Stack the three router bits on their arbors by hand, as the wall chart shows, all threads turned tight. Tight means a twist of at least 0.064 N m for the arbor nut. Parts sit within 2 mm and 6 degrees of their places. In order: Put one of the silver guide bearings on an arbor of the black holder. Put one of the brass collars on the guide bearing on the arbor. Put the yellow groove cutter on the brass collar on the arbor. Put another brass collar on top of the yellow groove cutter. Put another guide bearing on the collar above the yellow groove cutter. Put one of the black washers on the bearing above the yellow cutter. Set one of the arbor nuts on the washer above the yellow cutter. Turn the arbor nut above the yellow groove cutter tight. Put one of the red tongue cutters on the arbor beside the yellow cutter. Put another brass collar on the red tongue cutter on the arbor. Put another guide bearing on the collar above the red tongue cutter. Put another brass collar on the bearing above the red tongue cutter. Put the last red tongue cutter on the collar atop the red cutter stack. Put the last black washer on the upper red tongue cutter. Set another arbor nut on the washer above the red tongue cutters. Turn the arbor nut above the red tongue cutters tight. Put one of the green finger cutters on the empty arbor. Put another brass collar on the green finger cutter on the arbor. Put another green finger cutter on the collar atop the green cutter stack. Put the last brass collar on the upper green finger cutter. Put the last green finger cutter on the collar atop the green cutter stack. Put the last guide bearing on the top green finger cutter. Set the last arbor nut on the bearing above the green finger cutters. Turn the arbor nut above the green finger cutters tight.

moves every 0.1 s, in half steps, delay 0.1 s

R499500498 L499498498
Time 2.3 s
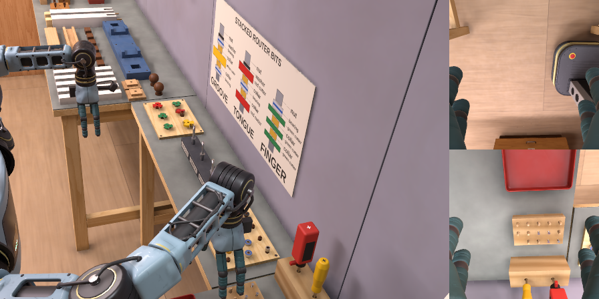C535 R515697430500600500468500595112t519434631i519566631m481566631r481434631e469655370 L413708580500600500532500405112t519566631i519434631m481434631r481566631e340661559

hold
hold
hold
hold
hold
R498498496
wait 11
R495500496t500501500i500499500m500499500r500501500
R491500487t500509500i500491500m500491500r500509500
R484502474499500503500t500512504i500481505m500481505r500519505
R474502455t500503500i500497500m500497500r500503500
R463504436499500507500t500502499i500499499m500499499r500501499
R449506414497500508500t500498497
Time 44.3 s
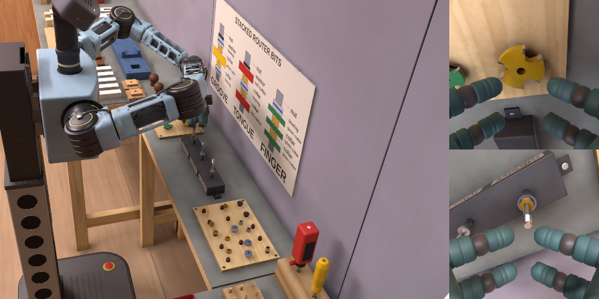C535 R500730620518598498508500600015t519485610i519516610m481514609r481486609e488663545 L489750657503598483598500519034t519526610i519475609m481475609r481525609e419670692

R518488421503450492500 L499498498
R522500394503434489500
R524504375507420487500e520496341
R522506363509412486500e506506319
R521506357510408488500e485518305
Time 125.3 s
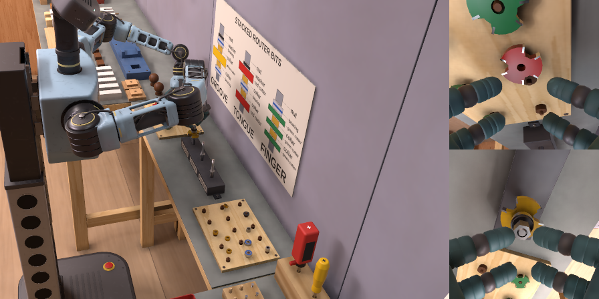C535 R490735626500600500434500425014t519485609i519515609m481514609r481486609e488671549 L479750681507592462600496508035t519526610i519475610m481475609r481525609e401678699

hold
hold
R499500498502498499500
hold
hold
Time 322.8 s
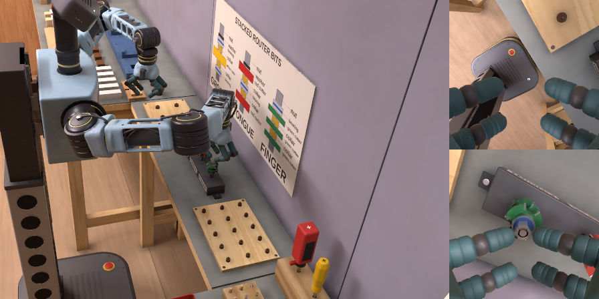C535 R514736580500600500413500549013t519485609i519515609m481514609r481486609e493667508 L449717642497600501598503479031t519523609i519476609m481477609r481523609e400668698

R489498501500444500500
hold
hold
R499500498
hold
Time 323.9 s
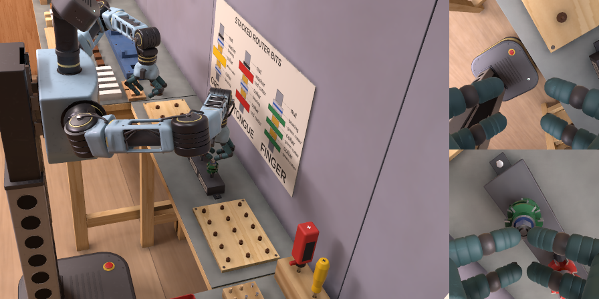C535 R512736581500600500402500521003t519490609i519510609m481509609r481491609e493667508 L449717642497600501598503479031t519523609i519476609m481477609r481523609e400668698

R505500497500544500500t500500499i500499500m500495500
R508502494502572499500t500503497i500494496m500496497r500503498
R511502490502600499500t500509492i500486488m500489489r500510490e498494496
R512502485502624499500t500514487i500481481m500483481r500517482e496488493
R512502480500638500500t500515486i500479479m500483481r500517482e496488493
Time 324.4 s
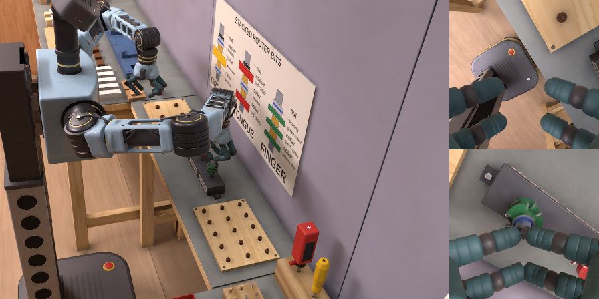C535 R515736579500600500428500570003t519490609i519509609m481505607r481495607e493666507 L449717642497600501598503479031t519523609i519476609m481477609r481523609e400668698

R509500478500646500500m500483483e495488491
R505500475500650500500m500484484e495492487
R498500474500650500500r500516485e494488483
R493500474500650500500e494488483
R488500477500650500500e492484484
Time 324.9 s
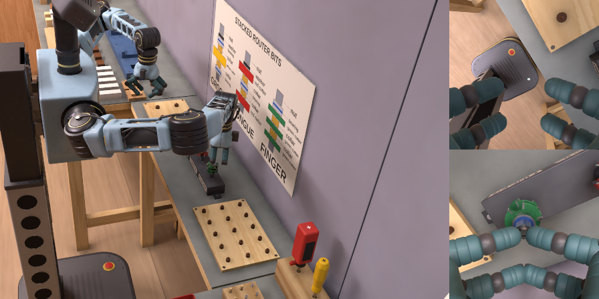C535 R516736575500600500529500596003t519490609i519509610m481505607r481495606e492664504 L449717642497600501598503479031t519523609i519476609m481477609r481523609e400668698

R485500479500650500500e492486484
R479500481500650500500e492484488
R477500487500650500500e494486492
R473500491498650501500e495482498
R474500498498650501500e495480503
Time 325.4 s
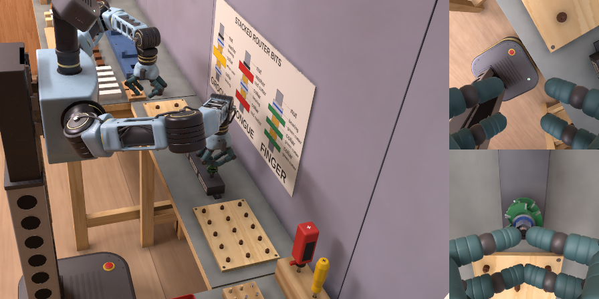C535 R512736571500600500599500516003t519490609i519509610m481505607r481495606e490660501 L449717642497600501598503479031t519523609i519476609m481477609r481523609e400668698

R474500502500650500500e496480509
R475502508500650500500e496480513
R477502512500650500500e497480520
R481500516501646502500e498480523
R487500514500620500500e498482523
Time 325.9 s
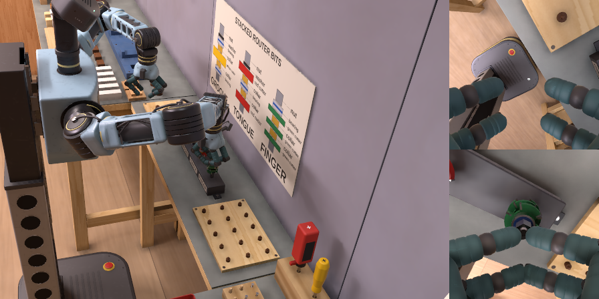C535 R508736573500600500559500419003t519490609i519509610m481505607r481495606e489655504 L449717642497600501598503479031t519523609i519476609m481477609r481523609e400668698

R490500512500588500500e500488518
R494500505500550500500e499494512
hold
hold
hold
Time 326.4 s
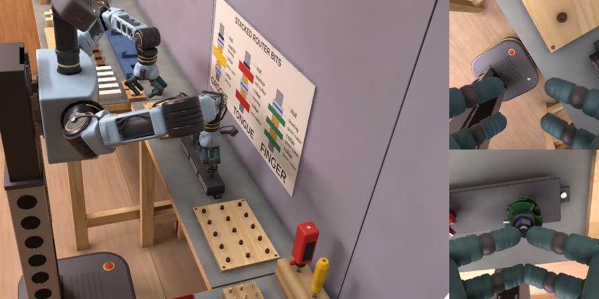C535 R507736575500600500523500403004t519490610i519510610m481505607r481495606e488653506 L449717642497600501598503479031t519523609i519476609m481477609r481523609e400668698

hold
Rt500509494i500487490m500491493r500509493
Rt500500501i500501500m500499500r500499500
R500498500t500498500i500502500m500502500r500498500
R499494498t500495500i500505500m500504500r500496500
R499480498t500489499i500511500m500512500r500490500
R495466494t500489499i500512499m500515501r500486501
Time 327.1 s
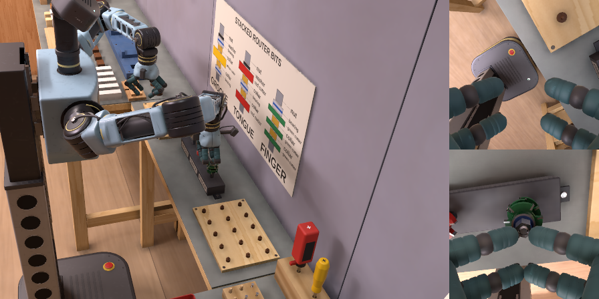C535 R507735575500600500523500403013t519485610i519514610m481509608r481490607e488653506 L449717642497600501598503479031t519523609i519476609m481477609r481523609e400668698

R480450479m500513501r500487501
R466438461m500508501r500492501
R448428439r500496501
R437424426e452476415
R437430425
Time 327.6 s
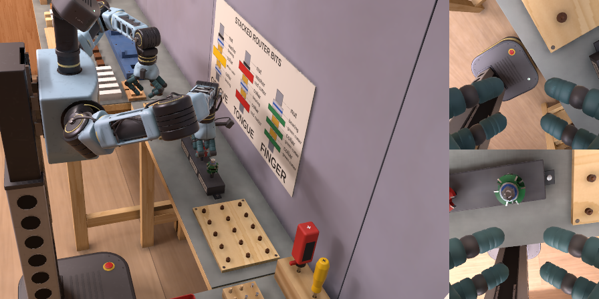C535 R500722566501600501522500403030t519477609i519523609m481522609r481478609e482649494 L449717642497600501598503479031t519523609i519476609m481477609r481523609e400668698

R442440431m500501500
R455462447
R466482461
R479494477
hold
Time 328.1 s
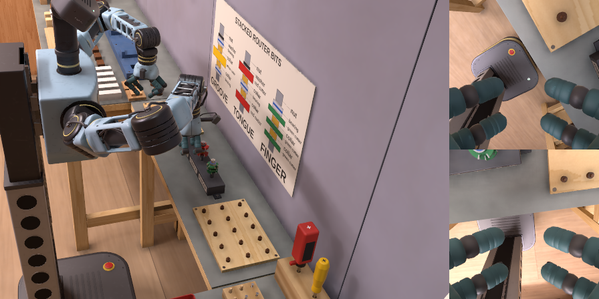C535 R491714556500600500522500403030t519477609i519523609m481523609r481478609e475649481 L449717642497600501598503479031t519523609i519476609m481477609r481523609e400668698

hold
R497500499
hold
hold
hold
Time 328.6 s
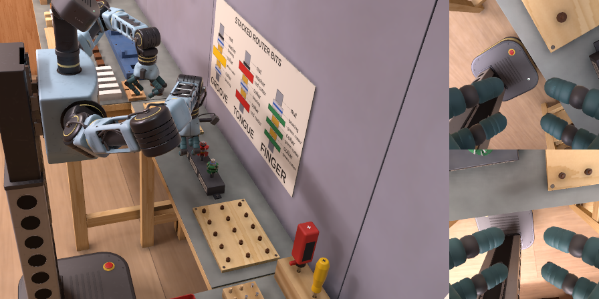C535 R490714555500600500523500403030t519477609i519523609m481523609r481478609e474649481 L449717642497600501598503479031t519523609i519476609m481477609r481523609e400668698

hold
hold
hold
hold
hold
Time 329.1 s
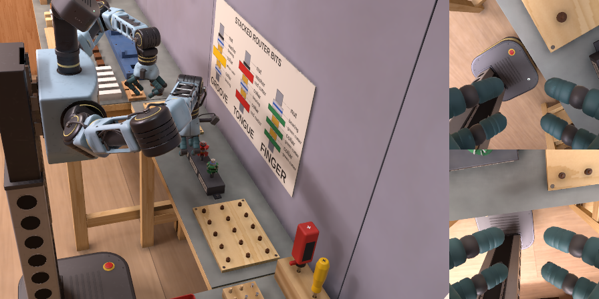C535 R490714555500600500523500403030t519477609i519523609m481523609r481478609e475649481 L449717642497600501598503479031t519523609i519476609m481477609r481523609e400668698

done
